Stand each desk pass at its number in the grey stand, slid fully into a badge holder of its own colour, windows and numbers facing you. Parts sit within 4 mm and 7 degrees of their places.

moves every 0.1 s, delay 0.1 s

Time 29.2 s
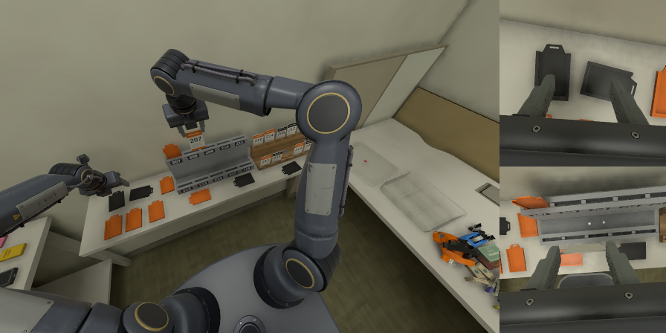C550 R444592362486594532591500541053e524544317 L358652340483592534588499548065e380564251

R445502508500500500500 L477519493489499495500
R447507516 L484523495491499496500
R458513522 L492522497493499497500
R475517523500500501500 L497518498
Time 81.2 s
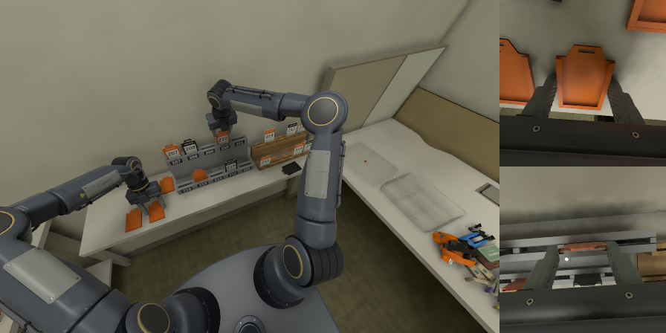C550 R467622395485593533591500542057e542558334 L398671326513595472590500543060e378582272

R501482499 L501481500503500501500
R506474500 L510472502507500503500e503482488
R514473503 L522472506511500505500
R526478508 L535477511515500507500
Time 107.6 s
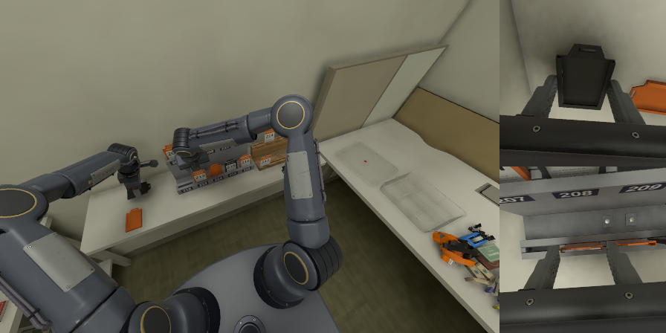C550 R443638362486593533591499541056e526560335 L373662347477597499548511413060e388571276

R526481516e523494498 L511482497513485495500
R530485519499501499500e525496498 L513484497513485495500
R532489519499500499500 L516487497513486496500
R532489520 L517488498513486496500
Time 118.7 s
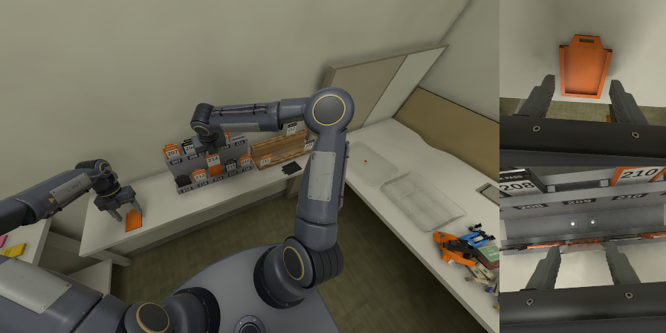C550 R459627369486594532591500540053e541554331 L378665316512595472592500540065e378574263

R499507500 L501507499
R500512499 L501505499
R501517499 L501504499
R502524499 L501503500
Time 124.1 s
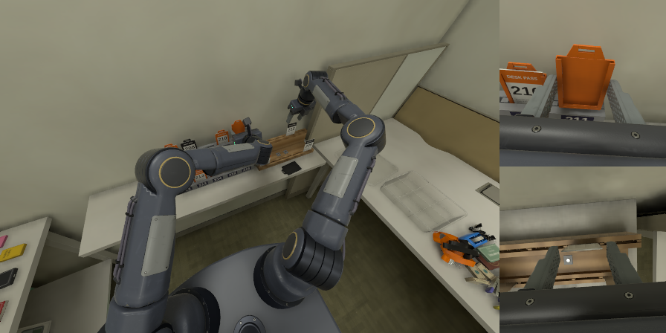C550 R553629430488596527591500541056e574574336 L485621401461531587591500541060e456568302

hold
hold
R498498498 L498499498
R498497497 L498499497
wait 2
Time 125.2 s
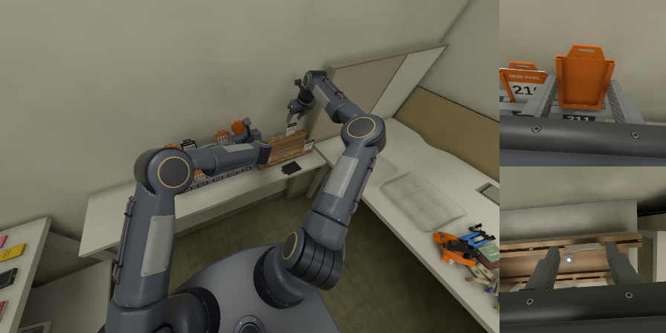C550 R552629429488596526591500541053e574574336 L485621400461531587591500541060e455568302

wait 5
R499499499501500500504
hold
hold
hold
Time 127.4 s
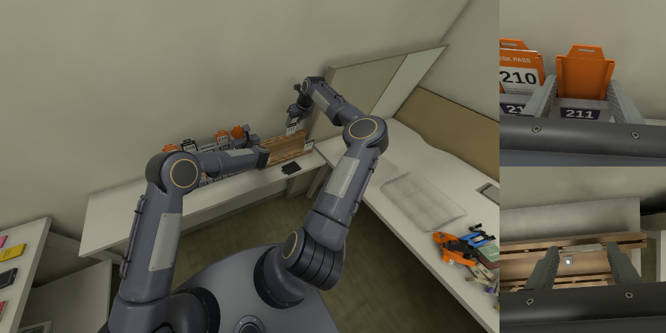C550 R552633429488596527591500541057e575575336 L483630403460531587591501542060e457574305

hold
R500499499500500500493 L499499498500500500510
L499499498500500500505
hold
L500499499
hold
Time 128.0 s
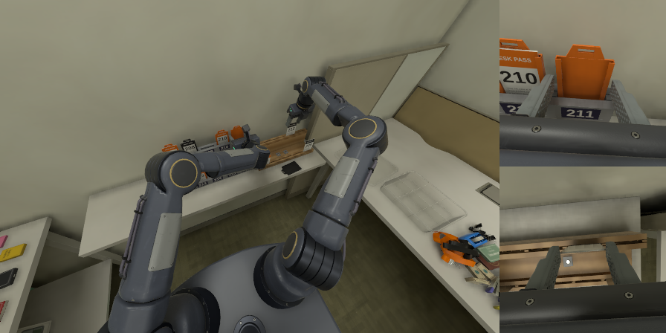C550 R552633429488596527591500541054e575575336 L483631403460531586591501542065e457574305

hold
R499490499500500500494 L502499492
R499477499 L506499482500500499500
R495466497 L505499471498499497500
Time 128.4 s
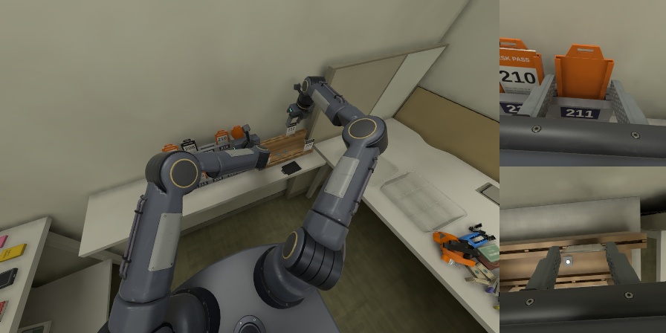C550 R552633429488596527591500541054e575575336 L484631402460531586591501542065e457574305

R489463493e492490498 L496499464495497494500
R476469485e496486493 L483499462492495491500
R463479476e498480486 L471500464489493489500
R454488469501500500500e498477483 L463501465488493488500
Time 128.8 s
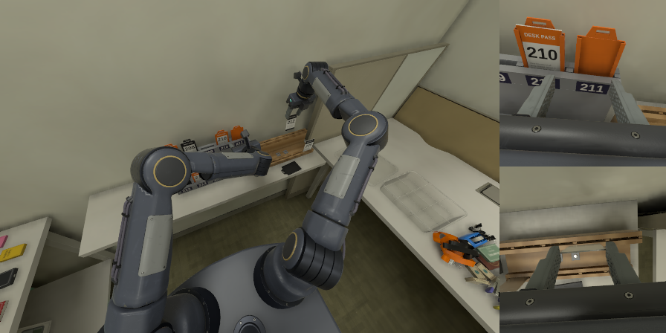C550 R548619427488596527591500541053e572570334 L483631389460539583589496545065e452566301

R451493466e496479483 L460501467488493487500
R451496466e494482486 L459501468488492487500
R451497466e492484489 L460501470488492487500
R451498466e491485491 L459501470488493487500
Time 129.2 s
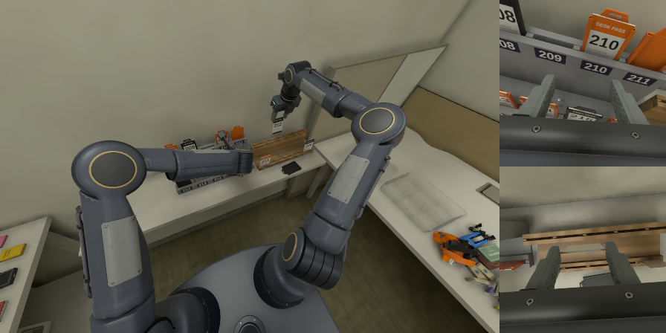C550 R528616414488595528591500541053e571560327 L468631376461559571583489554065e436557294

R450498465500500501500e489487493 L458501470487493487500
R451498467e487489495 L459500471488493487500
R452499467e486492498 L459501471488493487500
R451499467501499500500e484493500 L459500471488493487500
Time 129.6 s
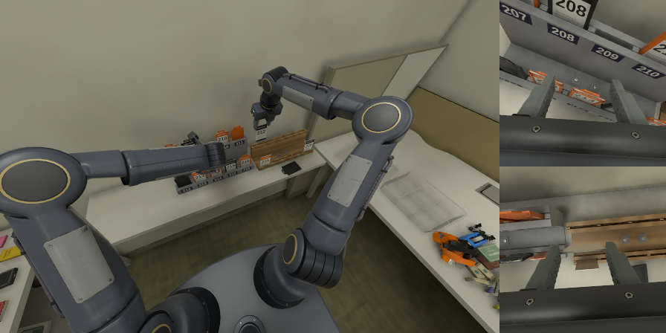C550 R508616400487595528591500540053e567554324 L451632364468576556575484565065e419552283

R450500466e483494502 L458501471488493487500
R450500465e480496505 L458501471488493487500
R451501466500500501500e478498507 L458501472488493487500
R451501466e475499508 L459501472488493487500
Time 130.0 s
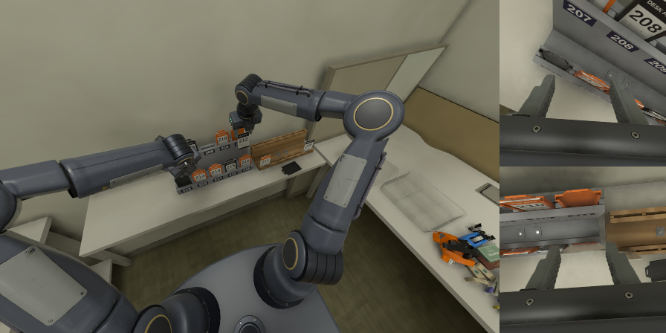C550 R486616384487595529591500541053e557551325 L432632351480591537563483575065e403549266

R450500466e472500509 L459500472488493488500
R450501466e469501510 L459501471488493488500
R450502467501500501500e466503510 L458501472488493487500
R451502468 L458501472487493487500
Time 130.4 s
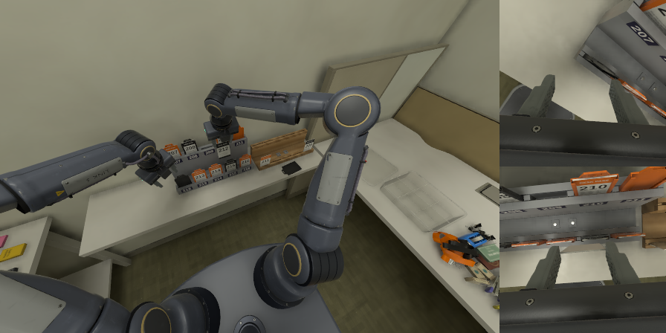C550 R465617370487595529591500541053e545551328 L415633339495598520552485584065e395551255

R451502468 L459501472488493488500
R451502469 L460501472488493488500
R450504469e455508505 L459500472488493487500
R450506472501500501500e454511504 L459501472488493487500
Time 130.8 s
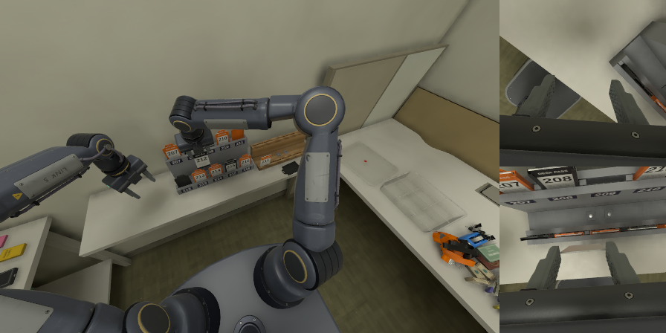C550 R448618359486594530591500541053e533552330 L401633329509599506543490590065e390553250

R452510477e454514502 L459501472488493488500
R462513488 L464501475490494490500
R475517501 L470500479493496494500
R489514509 L482500487497499498500
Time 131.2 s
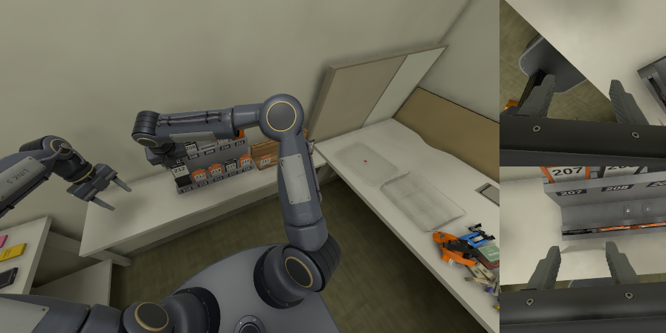C550 R427623350486594531591500541053e513559331 L382634317529595491532499595065e383559248

L494499494
L500499498500500500500
L501499499
hold
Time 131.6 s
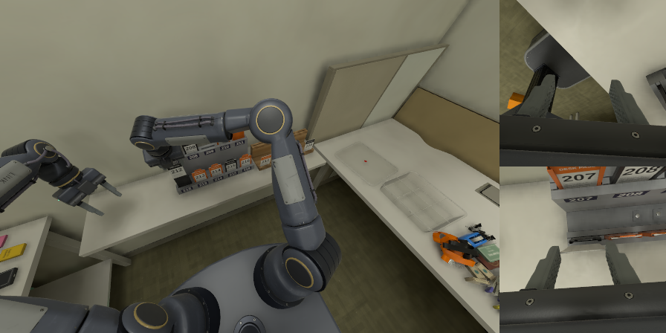C550 R425626352486594531591501541053e511560331 L379634315530595490532500595065e383560247

R501500500
hold
R502500501 L503499501
R503500501
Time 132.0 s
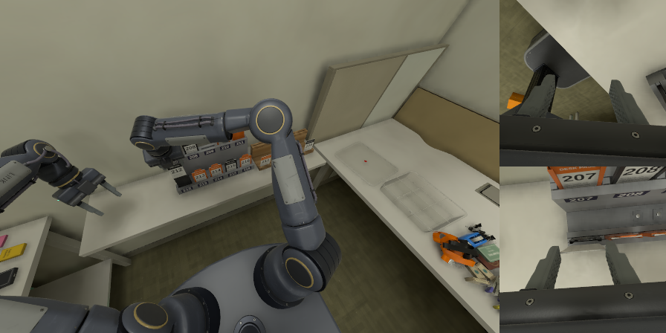C550 R425626352486594531591500541053e511560331 L379634315530595490532500595065e383560247

hold
hold
hold
R500501502501500500500
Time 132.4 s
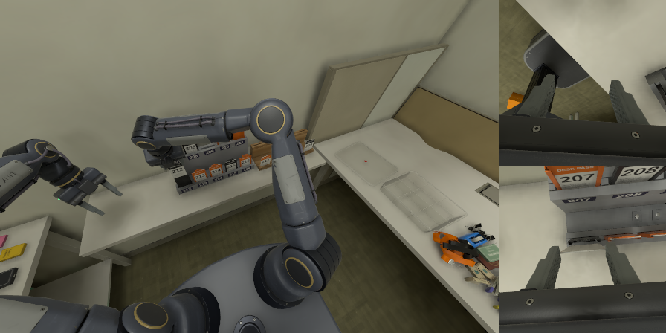C550 R425626353486594531591501541053e512560332 L379634315530595490532500595065e383560247

R499503504502499501500
R500506503502499501500
R502508501
R502513499
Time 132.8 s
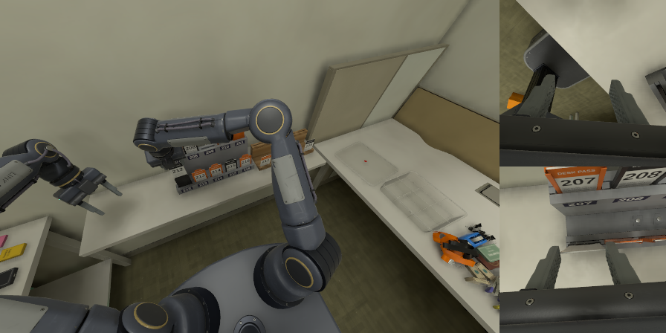C550 R425628354485593533591500542053e511560332 L379634315530595490532500595065e383560247

R501519499
R501525499
R502529499e495512508
R502530499e495513509
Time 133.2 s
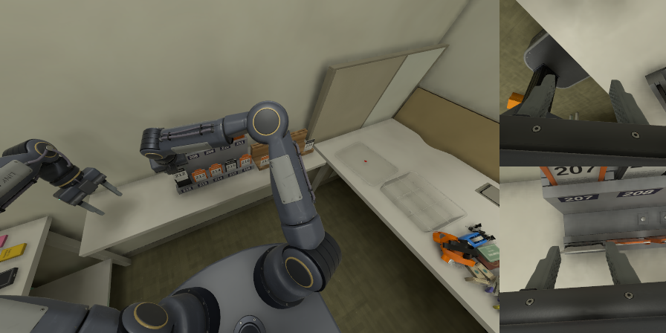C550 R425639354485593533591500541053e510564334 L379634315530595490532500595065e383560247

R501526499
R501519500
R501512500
hold
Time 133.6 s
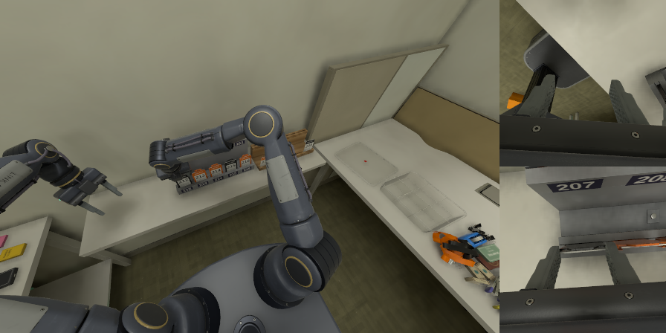C550 R425648354485593533591500542053e508567336 L379634315530595490532500595065e383560247

R502501499
hold
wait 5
R501499499
hold
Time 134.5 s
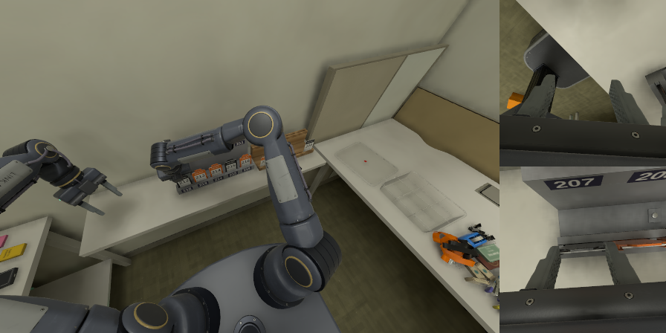C550 R425648354485593533591500542053e508567336 L379634315530595490532500595065e383560247

hold
R501499499500500500510
R501499500500500500504
R501492500
R502479500
R508470501
R520470505
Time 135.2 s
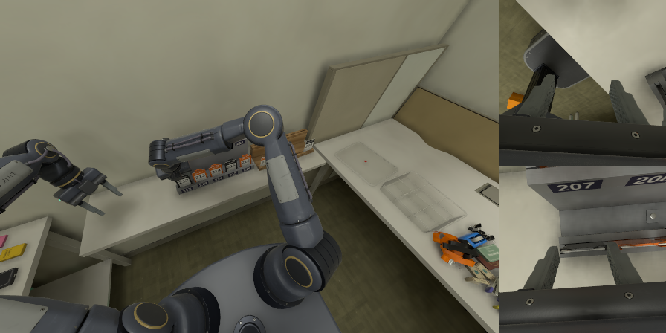C550 R425644354485593533591500542057e509566335 L379634315530595490532500595065e383560247

R534476511501501500500e534486500
R545484514
R553491517
R555494518
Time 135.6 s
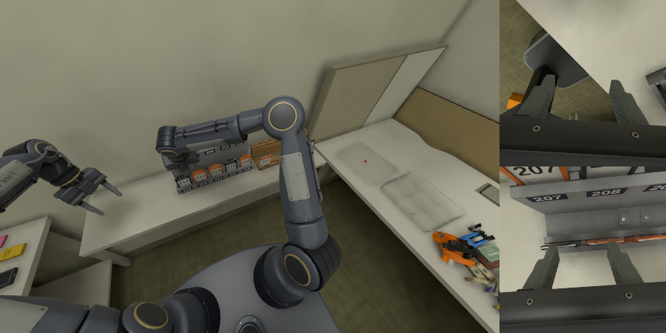C550 R437634358485593534591500541057e522559334 L379634315530595490532500595065e383560247

R554496517500500500500e547490494
R554497517
R556498518501500500500
R555499518
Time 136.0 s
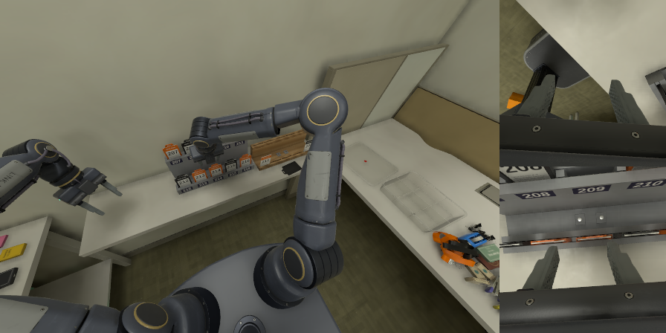C550 R462633366485593534591500541057e546553329 L379634315530595490532500595065e383560247

R555499517
R555500517e536495482
R554501517e533496482
R555502518501501500500e530496481
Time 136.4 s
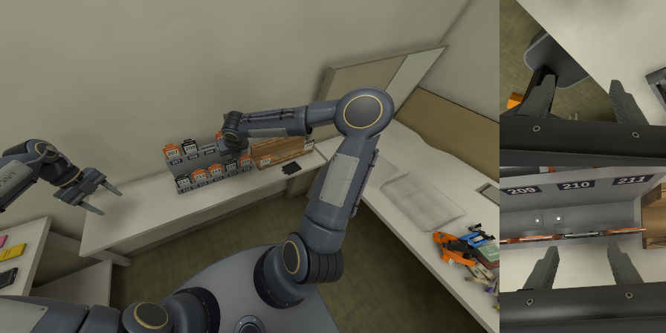C550 R481633373484593535591500541057e557550323 L379634315530595490532500595065e382560247

R553502517
R553503517
R551508516
R548514515
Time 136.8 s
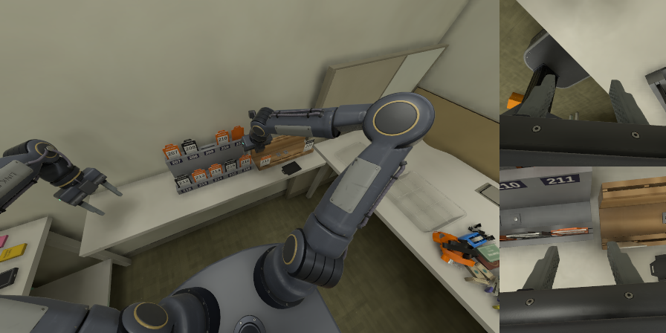C550 R503634381484592535591500541057e569548315 L379634315530595490532500595065e382560247

R536520511
R518524505501500500500
R507521501
R501510499
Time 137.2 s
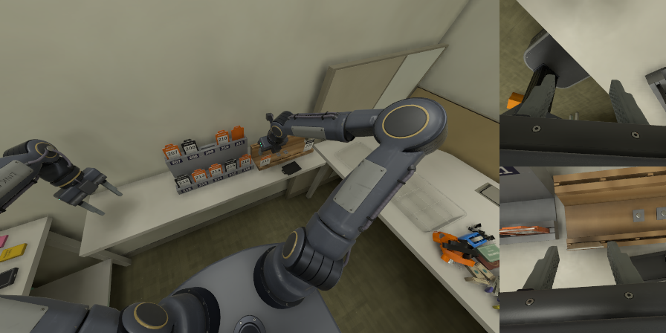C550 R518642386484592536591500541057e573550314 L379634315530595490532500595065e382560247

Re503504503
R500499499 L501499499
hold
hold
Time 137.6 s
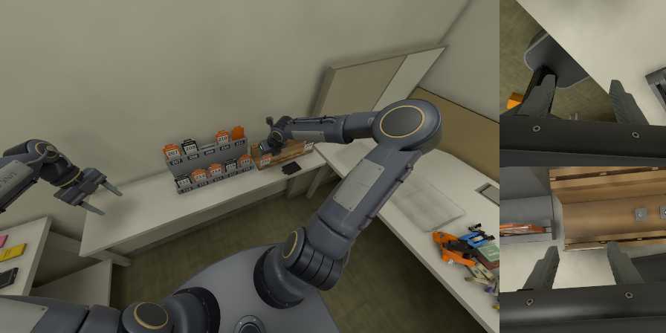C550 R518645386484592536591500541057e574552316 L379634315530595490532500595065e382560247

R500503500500500501500
R500506500
R501508500
R500508500
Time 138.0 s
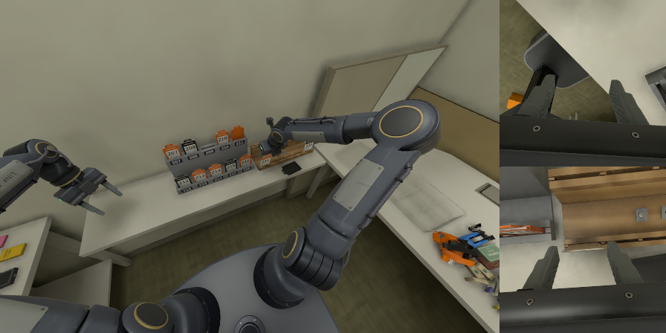C550 R518646386484592536591500541057e575552316 L379634315530595490532500595065e382560247

R500507500
R500505499
R501503499
hold
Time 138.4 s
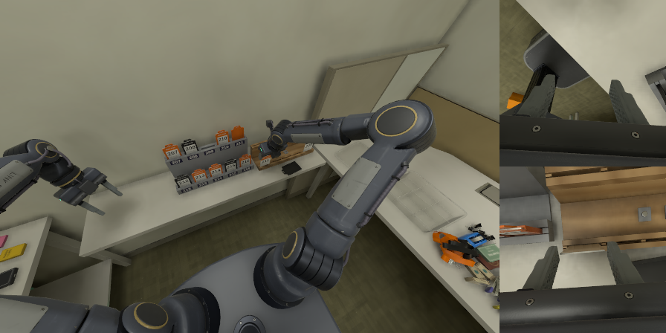C550 R518649387484592536591500541057e574554318 L379634315530595490532500595065e382560247

hold
R500499499
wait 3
R500499498
hold
hold
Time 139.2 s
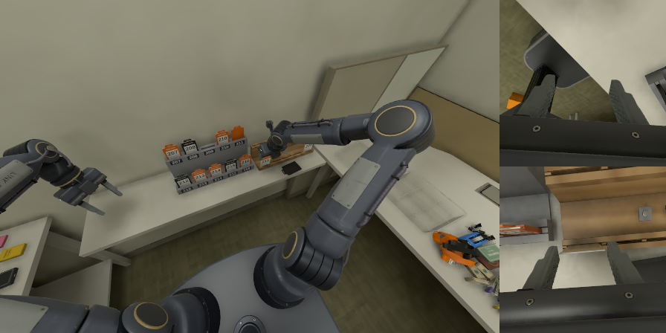C550 R518650386484592536591500541057e574554318 L379634315530595490532500595065e382560247

hold
R500500500500500500492
hold
hold
hold
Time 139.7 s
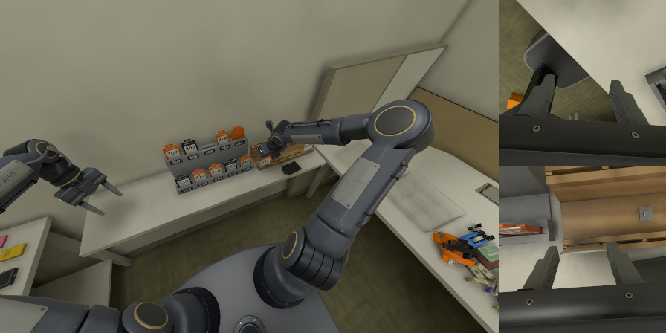C550 R518650387484592536591500541055e574554318 L379634315530595490532500595065e382560247

hold
hold
R501492498
R501481498500500500494
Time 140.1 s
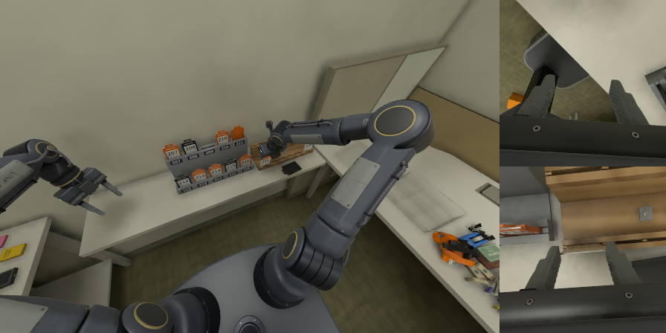C550 R518649386484592536591500541054e574553318 L379634315530595490532500595065e382560247

R500467498
R497456498
R492451500499500500500
R483451503
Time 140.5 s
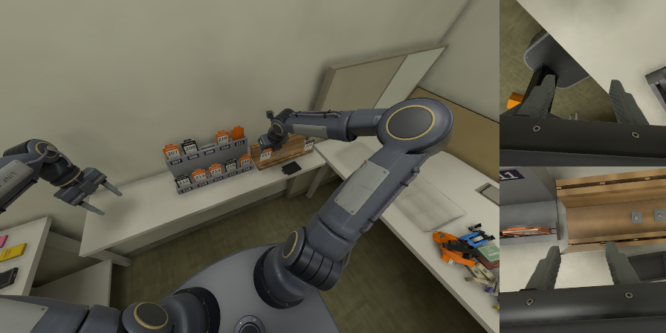C550 R517635386484592536591500540053e574549312 L379634315530595490532500595065e382560247

R476455506498500499500e492500507
R472455508e490504514
R472458509499500499500
R470458510499500500500
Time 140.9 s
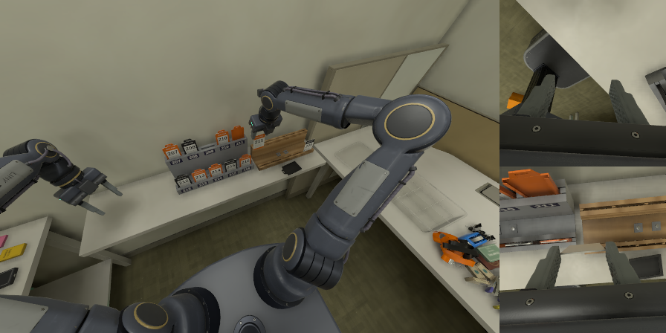C550 R507616389485593534591500541053e570548312 L379634315530595490532500595065e382560247

R468459511499500500500
R468461513499500499500
R468467515
R471480518499500500500
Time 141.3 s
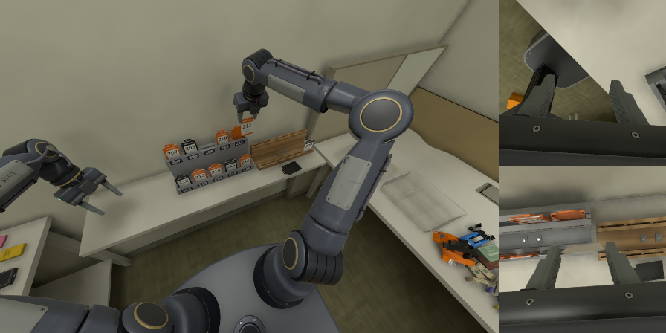C550 R494599394486594532591500541053e562550321 L379634315530595490532500595065e382560247

R477494519
R485507519
R493511514
R498507507
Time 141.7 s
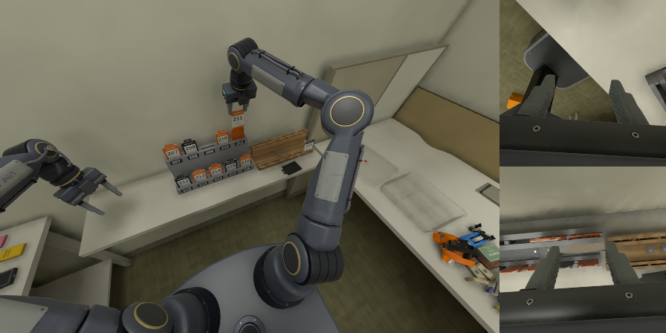C550 R485599402486594531591501541053e551555331 L379634315530595490532500595065e383560247

hold
hold
hold
R499501501500500499500
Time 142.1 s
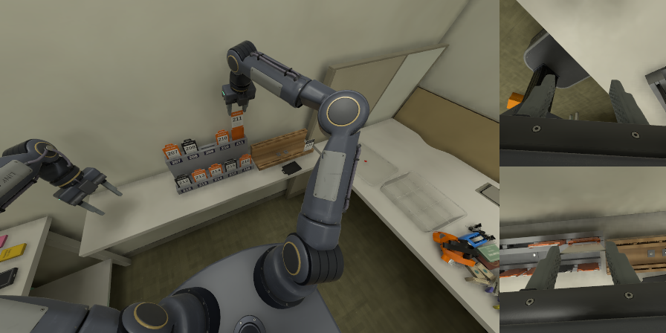C550 R484599403485594531591501541053e550556332 L379634315530595490532500595065e383560247

R498503503
R499506502
R501508500
R502513499e505505504
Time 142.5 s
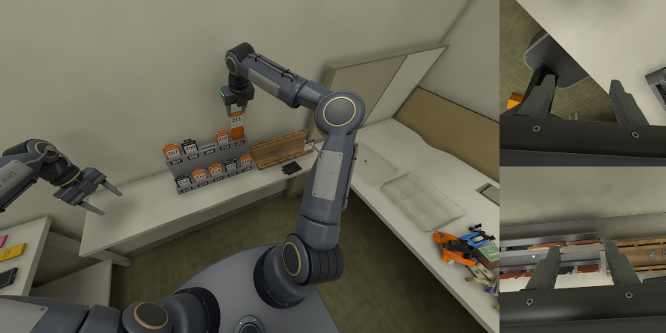C550 R484601403486594531591500541053e549556333 L379634315530595490532500595065e383560247

R501518498
R501526498
R501529499
R501529499
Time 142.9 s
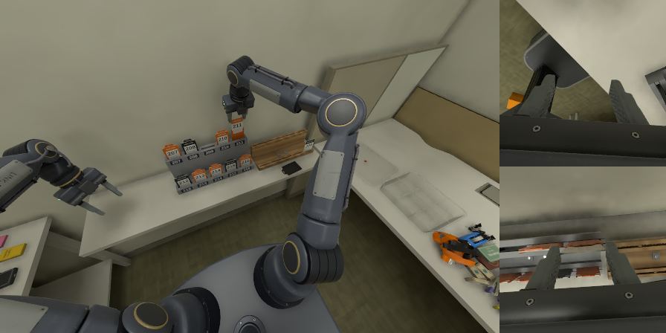C550 R484610403486594531591500541053e551558334 L379634315530595490532500595065e383560247

R501527499
R501520499
R501511499
R501505499
